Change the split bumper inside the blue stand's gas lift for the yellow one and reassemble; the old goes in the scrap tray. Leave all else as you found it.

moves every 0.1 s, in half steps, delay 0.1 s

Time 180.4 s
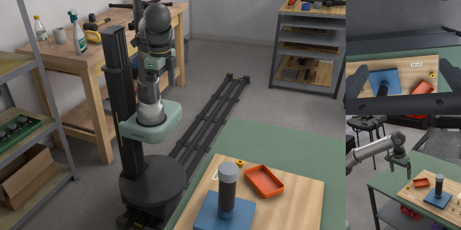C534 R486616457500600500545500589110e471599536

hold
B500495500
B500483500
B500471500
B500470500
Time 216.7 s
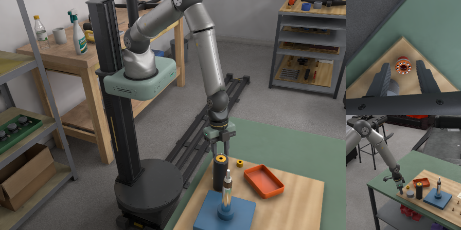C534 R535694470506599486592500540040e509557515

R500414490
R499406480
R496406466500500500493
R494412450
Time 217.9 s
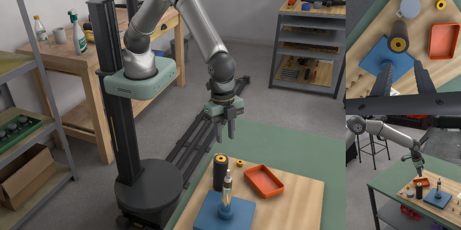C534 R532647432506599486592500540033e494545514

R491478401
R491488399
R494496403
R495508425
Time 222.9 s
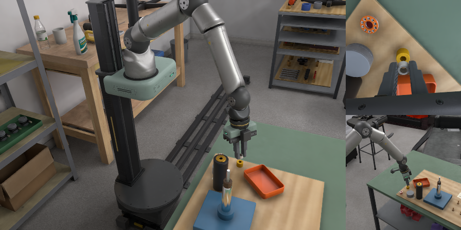C534 R552689460506599486592500540018e515561516

R500518498
R500510500
R500504500500500500521
hold
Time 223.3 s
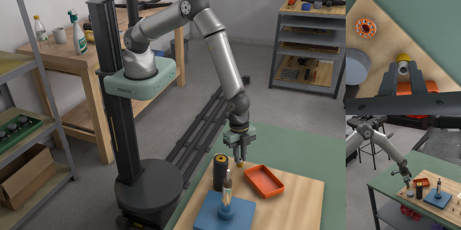C534 R552693460506599486592500540018e516564515

hold
hold
hold
hold
R500482500
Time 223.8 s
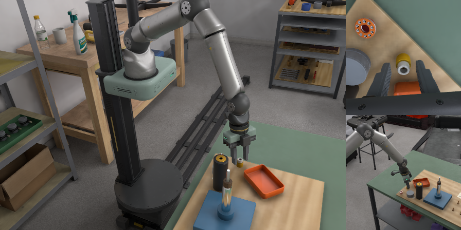C534 R552693460506599486592500540039e516564515

R500462500
R499434496
R495414489
R490402476
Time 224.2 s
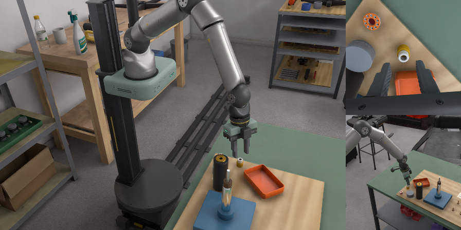C534 R552682459506599486592500540039e513559517

R485402462
R482408449
R477416438
R472428426
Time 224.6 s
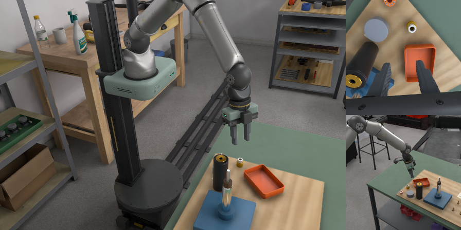C534 R548661450506599486592500540039e506549519

R471436419
R467448413
R466456409
R465464403
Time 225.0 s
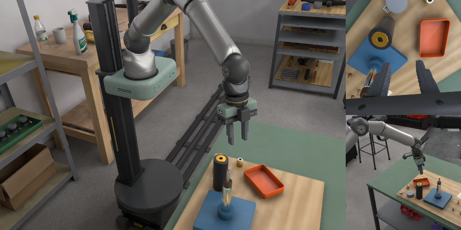C534 R541648432506599486592500540039e499550513

R463472402
R463484402
R465494405
R472508424
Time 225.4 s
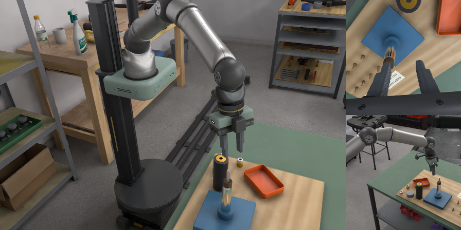C534 R533643411506599486592500540039e495561501

R482520449
R492534473
R498548492
R500554500
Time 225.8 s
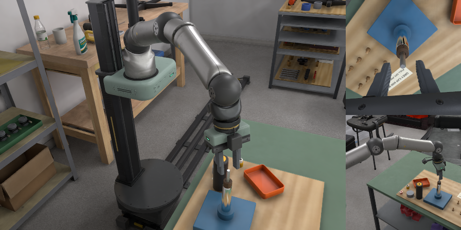C534 R529649401506599486592500540039e493575492

R502554500
R502546500
R500532500
R500516500
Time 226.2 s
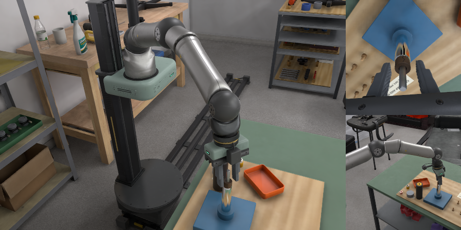C534 R530659401506599486592500540039e494579491

R500508500
R500502500
R500500500500500500482
hold
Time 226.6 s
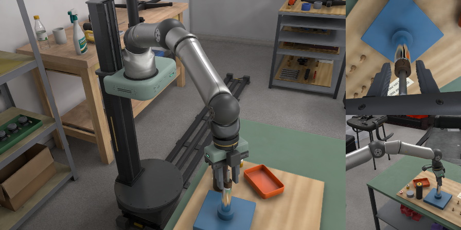C534 R530661401506599486592500540027e494580491

hold
R500500500500500500496
hold
R500500500500500500496
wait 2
R500488502
R500472502
R500448502
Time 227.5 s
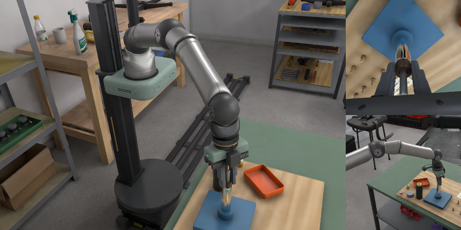C534 R529660401506599486592500540023e494579491

R500432500
R500422500
R503428503
R516446515
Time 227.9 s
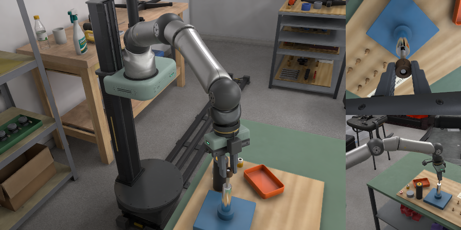C534 R529648401506599486592500540023e493575492

R530470530
R552502545
R568516560
R575528567
